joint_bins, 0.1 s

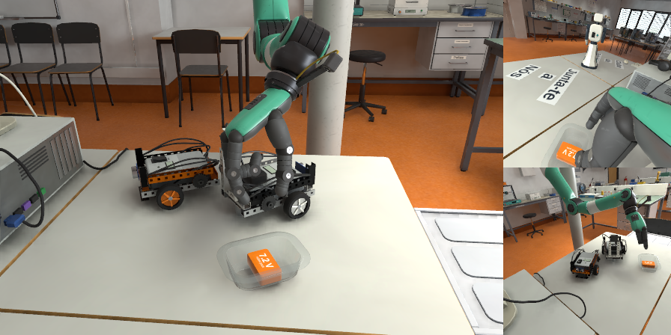R joints -101 28 77 -31 -77 80, 29 730 150, -16 31 -94, 89 46 0, 28, tips 22 24 153, 22 91 155, 9 54 93. Camera -17 1306 479, 10 -89 -45, -99 -10 -2

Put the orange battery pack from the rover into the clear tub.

128 127 132 128 126 127 59 128 128 128 128 128 128 128 128 128
